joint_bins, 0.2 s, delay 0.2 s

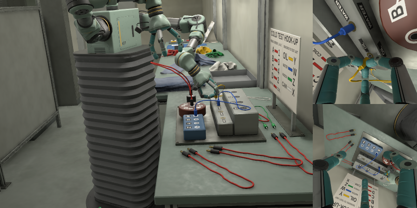R joints 127 54 -113 116 128 -99 -21, 476 -292 366, 26 -4 -97, -32 94 -13, 100, tips 0 -58 147, 50 29 147, -50 29 146. L joints 87 5 -120 95 80 -97 158, 564 39 100, 57 25 -78, -72 -32 -62, 10, tips 0 12 131, 13 -6 132, -12 -6 132. Torso joints 455. Base. Camera 1077 -1469 561, -47 83 -29, 88 47 -8

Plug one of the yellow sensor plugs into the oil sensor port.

128 128 128 128 128 128 128 180 128 128 128 128 128 128 128 128 128 127 128 128 127 127 128 128 0 128 128 128 128 128 128 128 128 128 128 128 128 128
